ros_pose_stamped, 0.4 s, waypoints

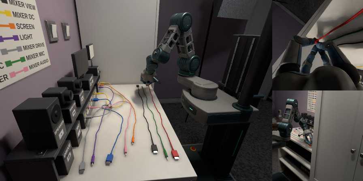R 360 -284 55, -2 -67 -75, 99 -10 6, 18, tips 0 -26 157, 6 0 158, 0 11 160, -7 0 158. Base. Camera 553 721 430, -10 -91 -40, -99 10 1
pose: {position: {x: 0.3603, y: -0.2841, z: 0.0550}, orientation: {x: 0.699, y: 0.620, z: -0.246, w: 0.258}}
gripper: {position: 0.0176}
thumb: {thumb_x: 0.0000, thumb_y: -0.0255, thumb_z: 0.1572}
index: {index_x: 0.0065, index_y: 0.0000, index_z: 0.1575}
middle: {middle_x: 0.0000, middle_y: 0.0111, middle_z: 0.1598}
ring: {ring_x: -0.0066, ring_y: 0.0000, ring_z: 0.1580}
base: {forward: 0.0000, left: 0.0000, turn_left: 0.000}

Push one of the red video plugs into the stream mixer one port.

pose: {position: {x: 0.3708, y: -0.2766, z: 0.0770}, orientation: {x: 0.680, y: 0.640, z: -0.238, w: 0.266}}
gripper: {position: 0.0028}
thumb: {thumb_x: 0.0000, thumb_y: -0.0075, thumb_z: 0.1492}
index: {index_x: -0.0196, index_y: 0.0000, index_z: 0.1395}
middle: {middle_x: 0.0000, middle_y: -0.0210, middle_z: 0.1388}
ring: {ring_x: 0.0204, ring_y: 0.0000, ring_z: 0.1390}
base: {forward: 0.0001, left: 0.0000, turn_left: 0.000}
